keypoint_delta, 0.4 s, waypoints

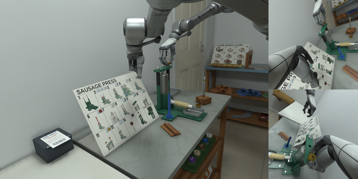R 199 171 1078, 1 100 0, -89 1 -46, 24, tips 15 30 134, 26 71 135, 7 71 135, -11 44 67. L 10 179 768, 1 100 0, 9 0 -100, 19, tips 16 -26 122, 17 -75 124, 7 -47 80, -11 -44 71. Base. Camera 1202, -2 30 96, 100 7 0

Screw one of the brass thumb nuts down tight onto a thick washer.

R501500499488499480509499518t500510498i499495499m500495499r500501496 L499501500500499495499499504t500500500i500501500m500500500r500500500 B500500500
